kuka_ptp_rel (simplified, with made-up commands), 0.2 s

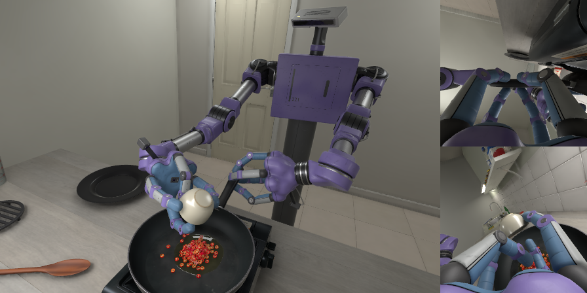R joints 57 16 32 125 -72 92, 926 -269 1151, 68 73 10, 26 -11 -96, 1, tips 0 34 122, 41 0 187, 0 55 179, -40 0 187. L joints 62 -19 31 93 -108 -82, 693 -218 1077, -21 -89 -39, 60 20 -78, 28, tips 0 24 178, 24 1 177, -1 -24 177, -25 0 177. Camera 1289 -127 1449, -88 -22 -41, -26 96 5

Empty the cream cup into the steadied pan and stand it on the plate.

R: GRIP(1.4)
L: GRIP(13.1)
